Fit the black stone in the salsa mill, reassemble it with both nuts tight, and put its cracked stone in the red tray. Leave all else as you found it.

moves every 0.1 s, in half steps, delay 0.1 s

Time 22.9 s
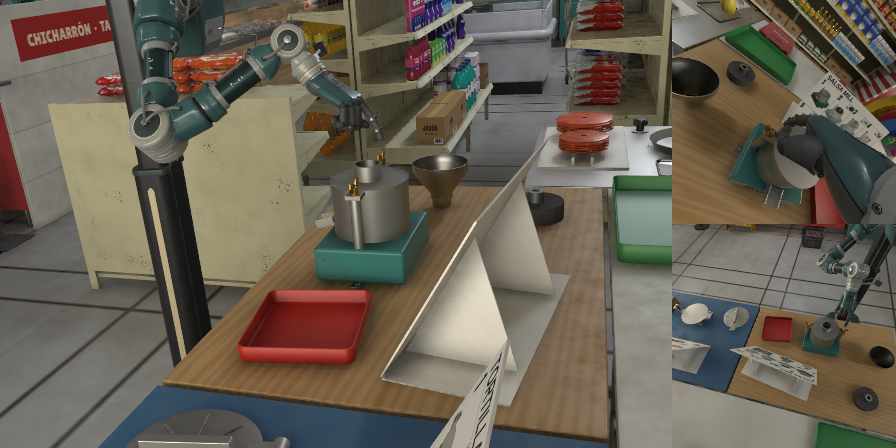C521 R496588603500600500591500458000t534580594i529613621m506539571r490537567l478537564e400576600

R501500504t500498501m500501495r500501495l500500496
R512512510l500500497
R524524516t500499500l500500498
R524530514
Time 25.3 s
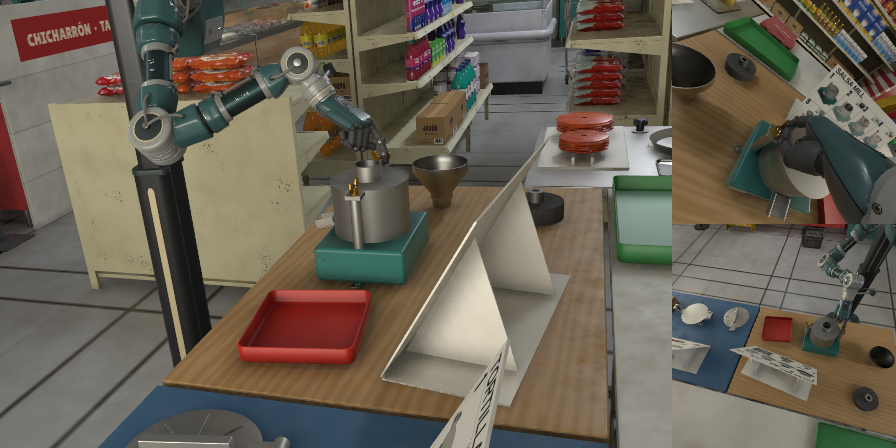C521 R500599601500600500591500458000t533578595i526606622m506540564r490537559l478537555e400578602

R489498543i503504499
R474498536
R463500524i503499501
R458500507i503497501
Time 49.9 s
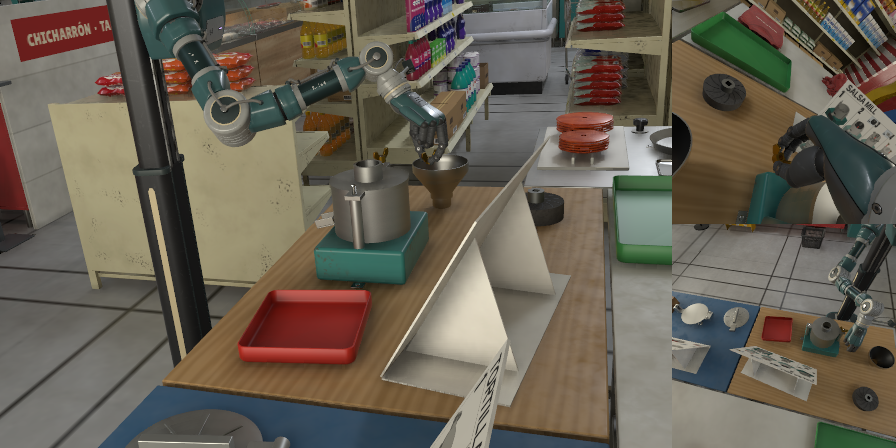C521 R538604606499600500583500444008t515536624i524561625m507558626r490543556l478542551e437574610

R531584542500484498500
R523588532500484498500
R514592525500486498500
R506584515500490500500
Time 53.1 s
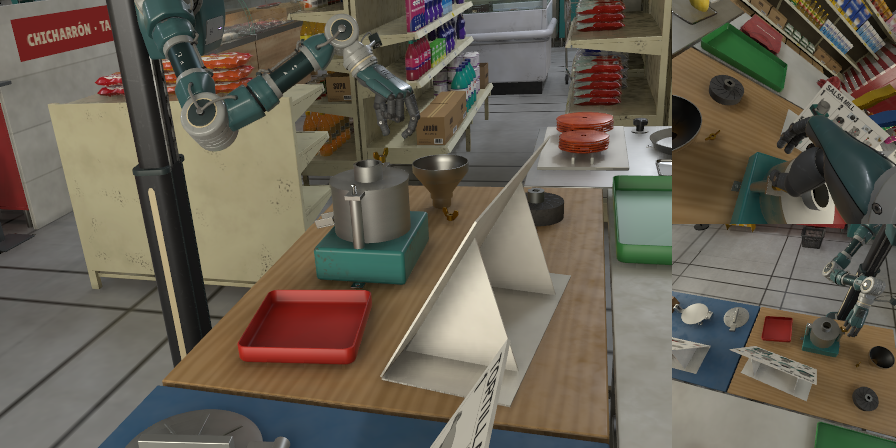C521 R519585604500600500583500445033t515523624i524571625m506571625r490540566l479539560e424573602

R473508491500502500500
R490506498500502500500
R496502501
hold
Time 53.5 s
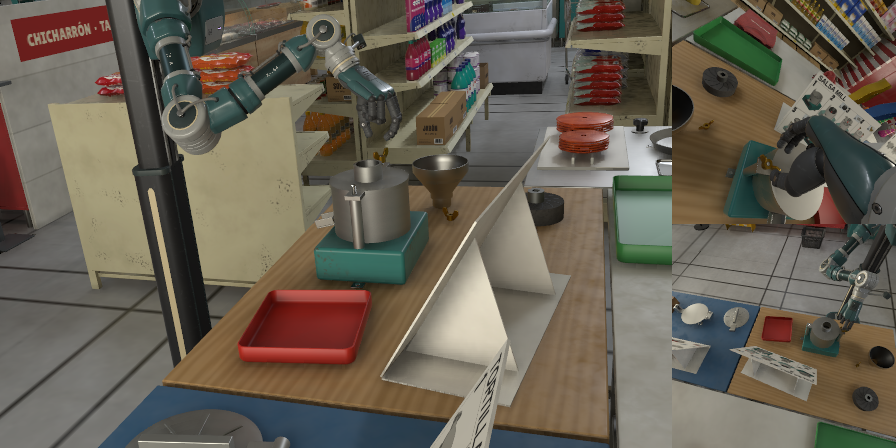C521 R512586601500600500582500443033t515523624i524571625m506571625r490540566l479539560e418573599

hold
hold
R497512504500498500500
R497528504
R497536504500496500500
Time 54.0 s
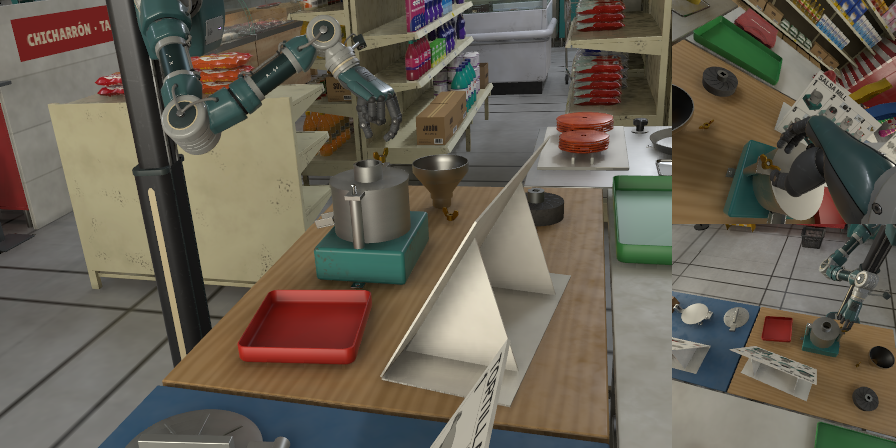C521 R512587601500600500583500444033t515523624i524571625m506571625r490540566l479539560e417573599

R498536502
R498534502
R497530504t500503500i500498500m500497500
R497518504t500509500i500492500m500491500
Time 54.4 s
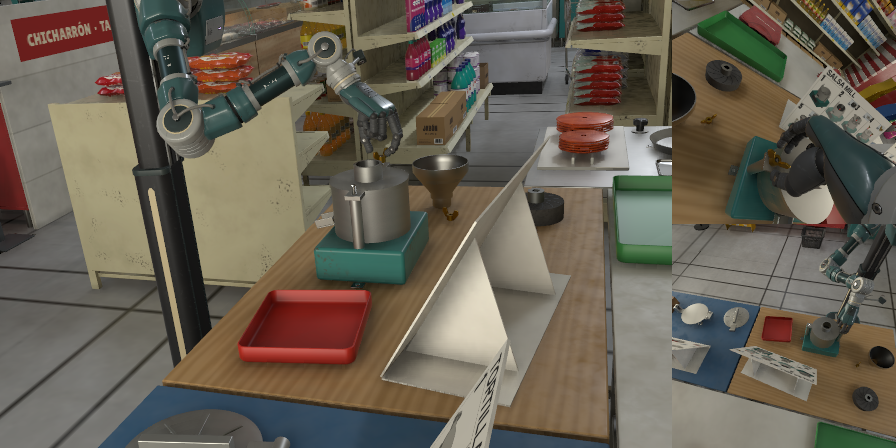C521 R512595601500600501584501445033t515523624i524571625m506571625r490540566l479539560e414575601

R498510502t500512500i500488500m500488500
Rt500503499i500499499m500499499
R500502502t501509498i499496499m500496498r500500498l500500498
Rt500503500i500495500m500495500r500499500l501500500
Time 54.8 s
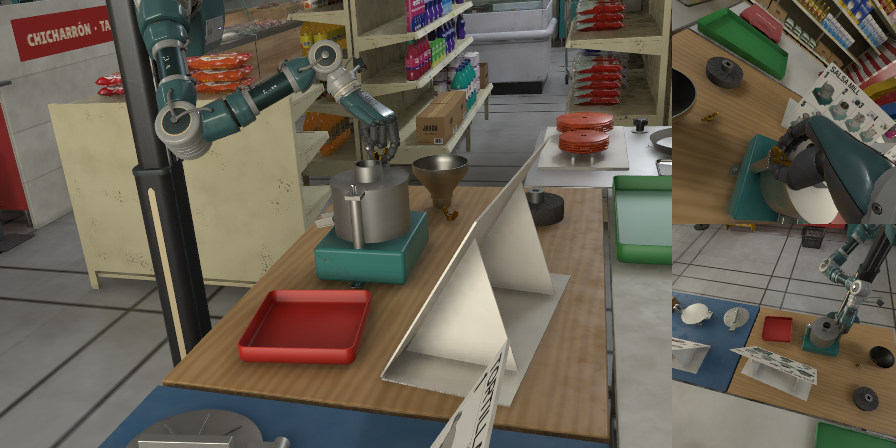C521 R512598601500600501584501445014t515532624i524562625m506561625r490540566l479539560e413576601

R497496504t500501501i500497501m500497501r500500501l500500501
R497494504i500501500m500501500r500500501l500500501
Rt501509496i499498498m500498497r500501498l500500498
Rt502516494i498493497m500493496r500500497
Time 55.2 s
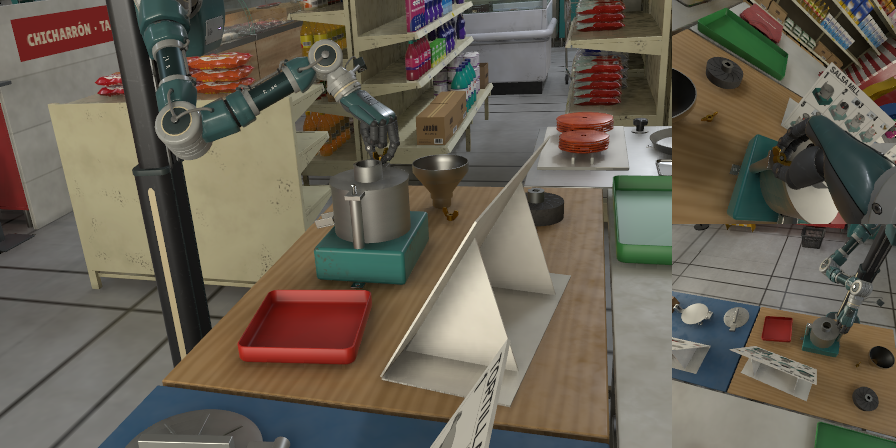C521 R512598601500600501584501445013t515533625i524561626m506560626r490540566l479539560e413576601

Rt502517493i498491497m500492496r500500497l501500497
Ri498490497m500491497r500500497l501501497
Rr500500497
R500496502t501515495r500500497l500500498
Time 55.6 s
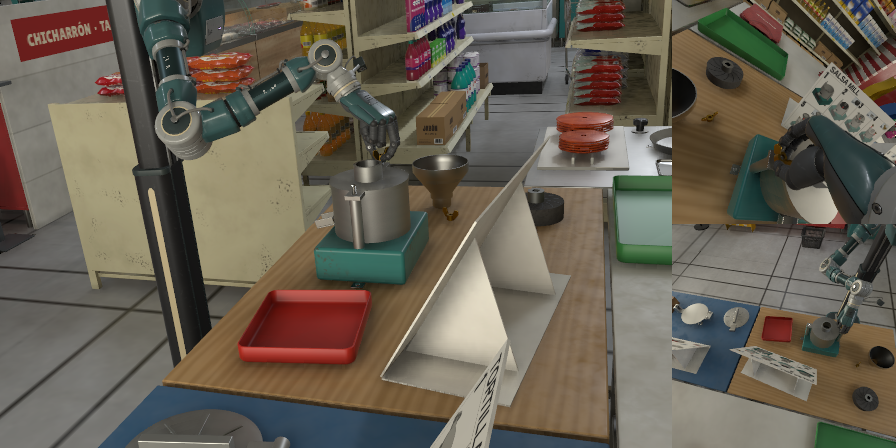C521 R511598601500600501584501445008t516537623i523561625m506560624r490540563l479539556e413576601

R500494502i499491497r500500497l500500498
R498494502
R498494502r500501497l500501498
hold
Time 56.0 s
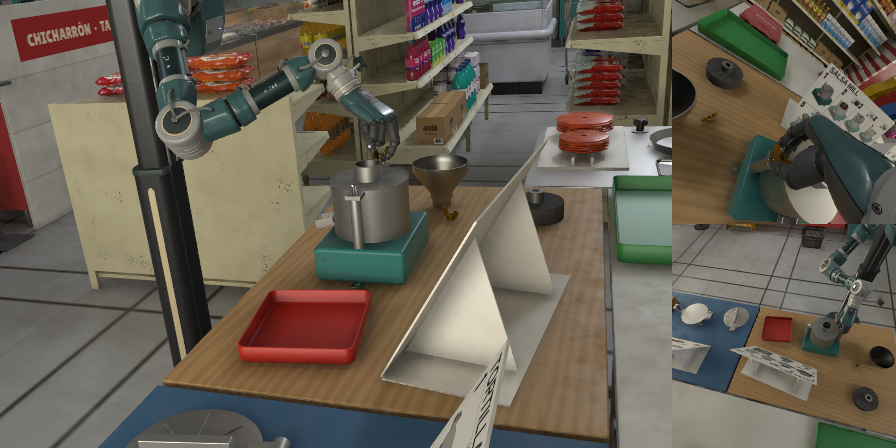C521 R512597601500600501584501445008t516536623i524560625m506559625r490540559l479540554e413575601

hold
Rt500516494r499501499l500501499
R497496504
R497480504
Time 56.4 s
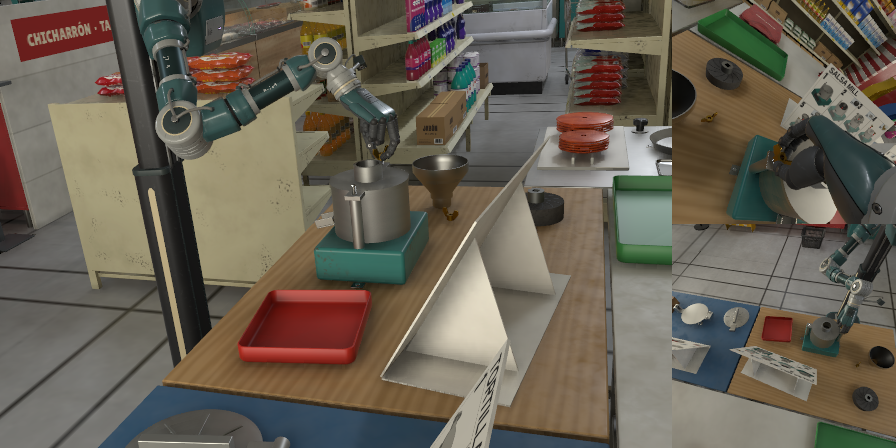C521 R512597601500600501584501445008t516536623i524560625m507559625r490541557l479541552e413575601

R499464504m499492496r500501499
R501458508
R504464515500498500500
R512488535500496500500
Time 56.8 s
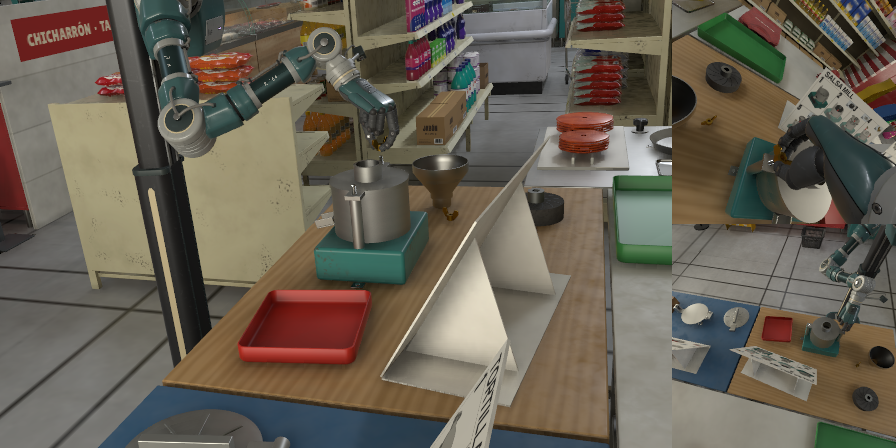C521 R512591602500600500584500445008t515536623i524560625m506559624r490542556l478542551e416574600

R523514555500496500500
R527544566500494500500
R527566566498490500500
R522580559498488500500
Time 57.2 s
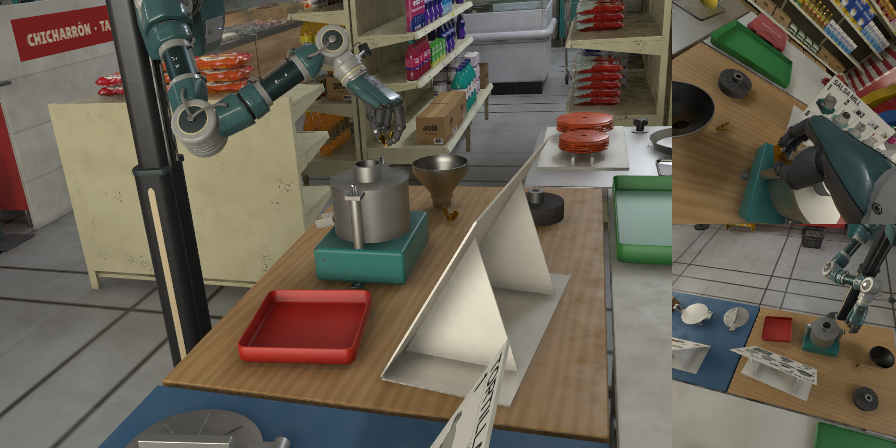C521 R517593611500600501585501448008t515536623i524560625m506559624r490542556l478542551e421577605

R518586550500490500500
R513594541500490498500e490518523
R509598532500490498500
R506598521500490498500
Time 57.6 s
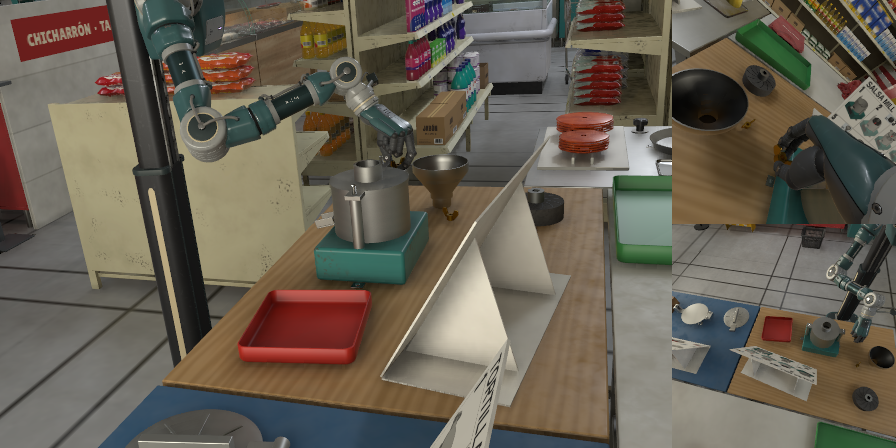C521 R521613622499600500589501455008t515536623i524560625m506559624r490542556l478542551e421581612

R504596515500492498500
R500582510500494500500
R499562504
R498544502
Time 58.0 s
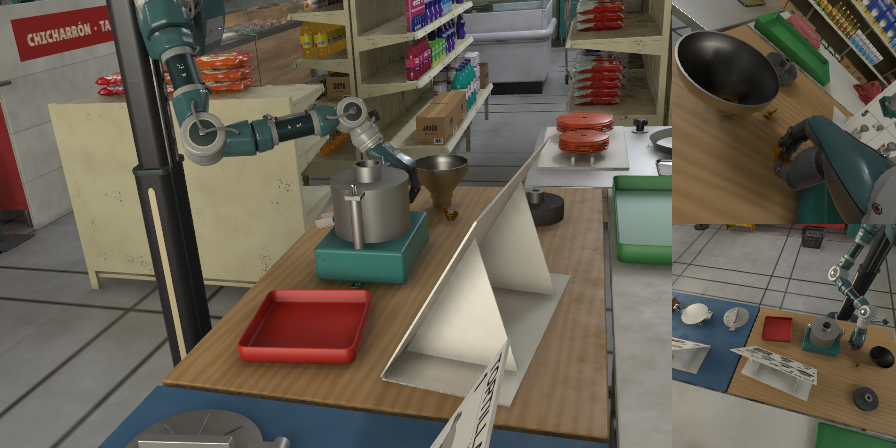C521 R523633625499600500592501461008t515536623i524560625m506559624r490542556l478542551e419585616

R496530501
R498514502
hold
hold
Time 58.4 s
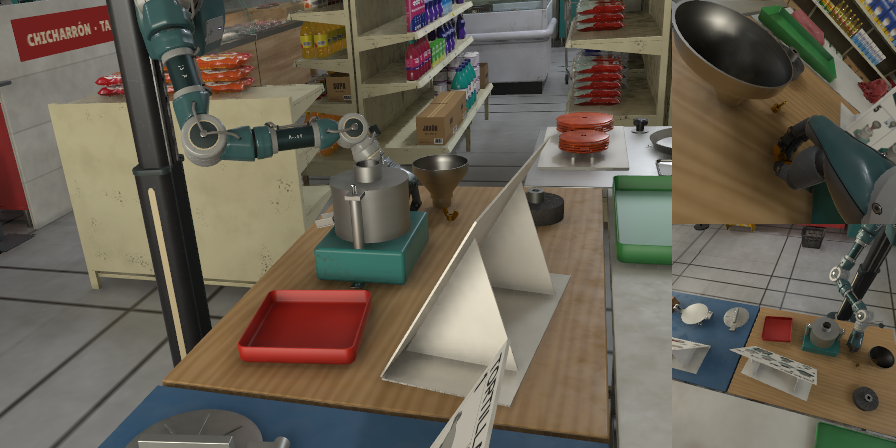C521 R523640625499600500592501461008t515536623i524560625m506559624r490542556l478542551e418586618

hold
R498500502
R498504502
R498506502
R498506502500500498500
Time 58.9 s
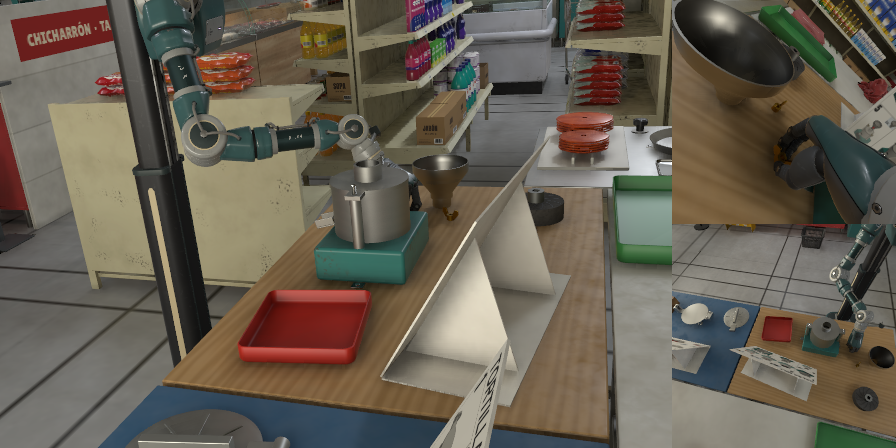C521 R523641625499600500592501461008t515536623i524560625m506559624r490542556l478542551e418586618

R500504502
R500504502
R500504502
R497506504
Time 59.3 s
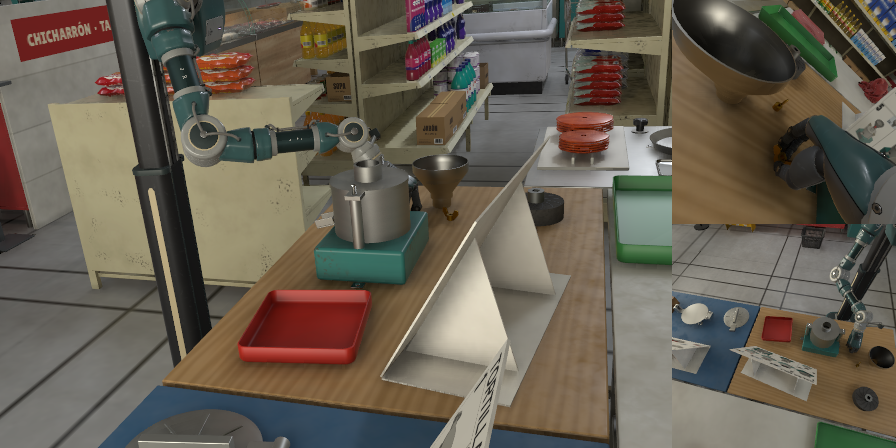C521 R523643625500600500592500461008t515536623i524560625m506559624r490542556l478542551e418586619

R497506504
R498506502
R498498502
hold
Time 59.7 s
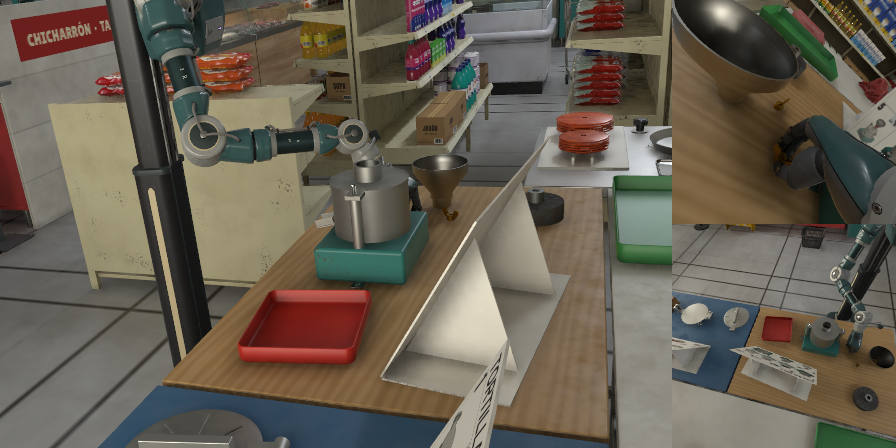C521 R523643625500600500592500461008t515536623i524560625m506559624r490542556l478542551e418586619

hold
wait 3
R500500502t500510497i499494498m500495498
Rt500502500i500499500m500499500
Rt500499500i500501500m500501500
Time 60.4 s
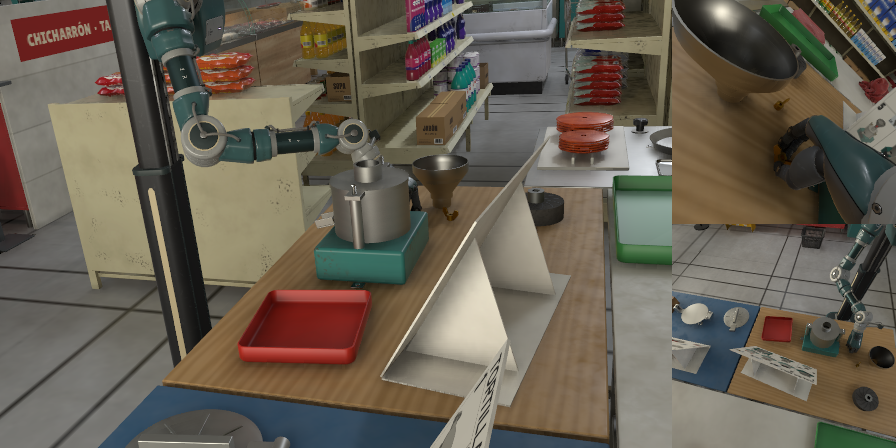C521 R523643625500600500592500461008t515536623i524560625m506559624r490542556l478542551e418586619

R498496502t500499500i500502500m500501500
R498476502t500498500i500502500m500502500
R498456502t500498500i500503500m500502500
R498452502t500493500i500507500m500507500r500499502l500499502
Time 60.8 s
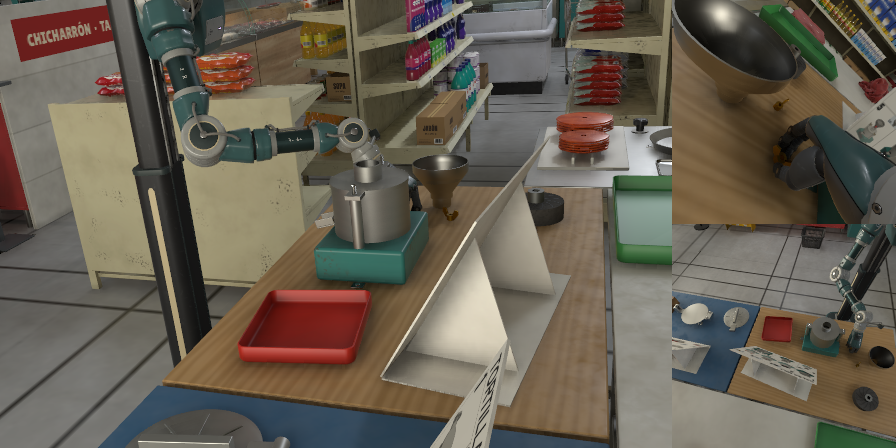C521 R523642625500600500592500461013t515533624i524562625m506561625r490542556l478542551e418586619

R498460502t500491500i500507500m500509500r500497503l500498504
R500476502t500492500i500506500r500498506l500499503
R500490502r500499504l501498503
Rl501498503
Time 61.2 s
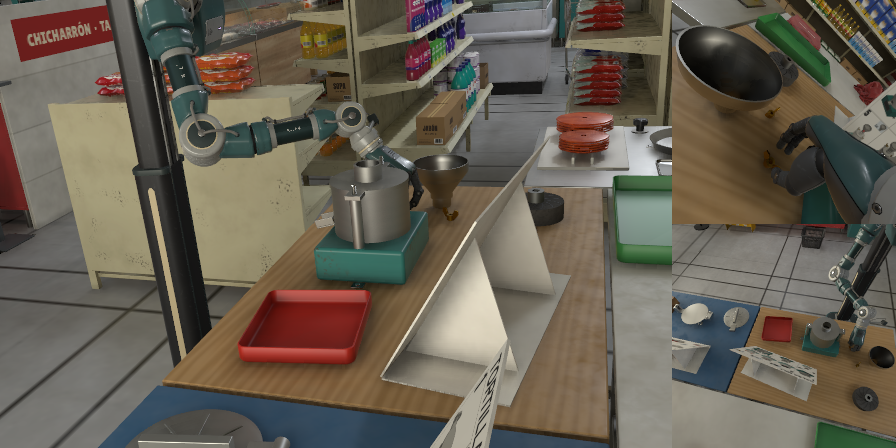C521 R523633625500600500592500461029t515525624i524570625m506570625r490540560l478540555e418585617

Rr500500502l501499503
R498498502t500496501i500503501m501503501r500500502
R498488502500502498500t500491501i500509501m501509501r500500502
R498472500500504498500t500486500i500513500m500514500r500500502l500500501
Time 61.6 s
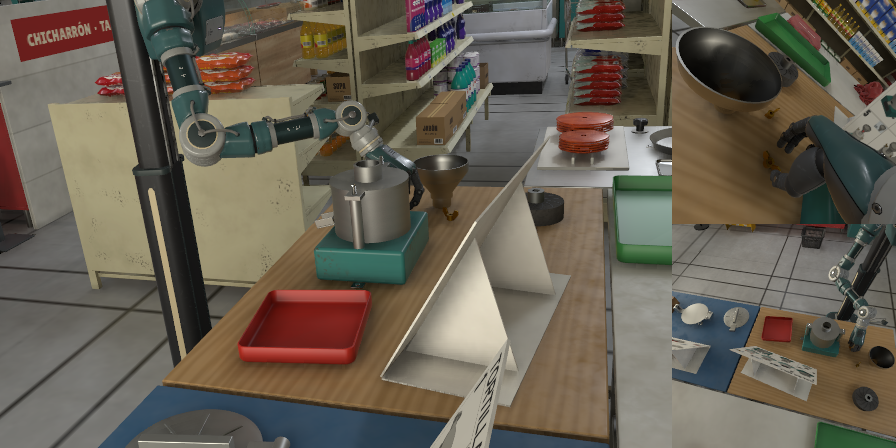C521 R523633625500600500592500461036t514521624i524573626m506572625r490540564l479538558e418585617

R496448497503510496500t501483500i500516500m500517500r500500502l500500501
R496428497507518493500t501485500i500514500m500514500
R491414490510526490500l500501501
R489404484511530486500t500496500
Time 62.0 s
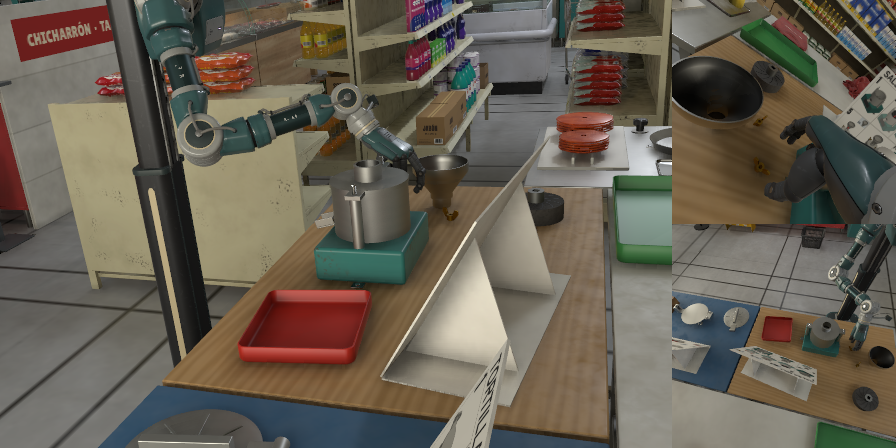C521 R522621624505600504587498452074t515503625i524591626m507591626r490540566l479539559e418585616

R486402473513536484500e495498495
R481406466515538484500e497498495
R478412454515540484500e494500497
R473420445513542482500e492502499
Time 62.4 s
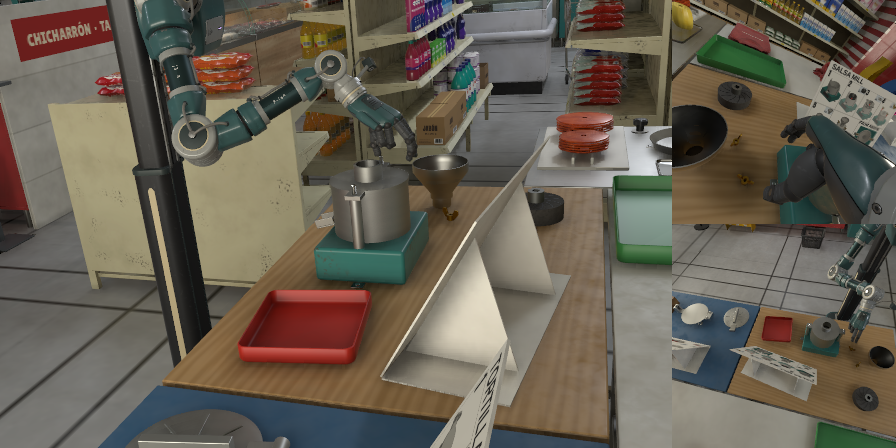C521 R519600618519597511571494429078t515500625i524593626m507593626r490540566l478539560e416585616

R467434431513542482500e485502495
R463448423515540484500e481500495
R462462416515538484500e474500496
R460474414513536484500
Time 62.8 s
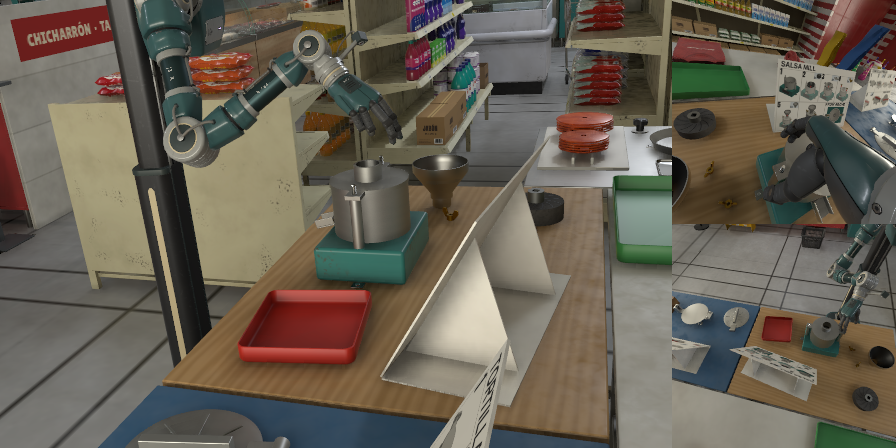C521 R513586602536592513545495411078t515500625i524593626m507593626r490540566l478539560e413585615

R460490412510532488500
R463500419508528489500
R470504436505520493500
R479506458503510496500
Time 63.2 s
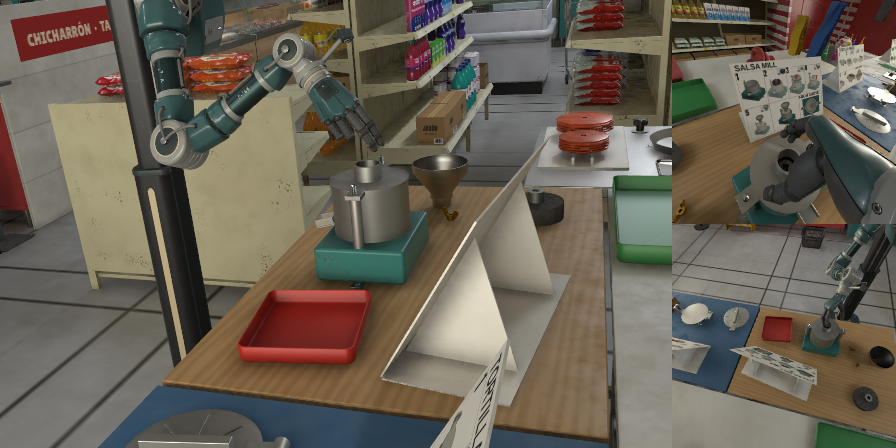C521 R505584583547587511523499403078t515500625i524593626m507593626r490540566l478539560e406586615

R489504480500504498500
hold
hold
hold
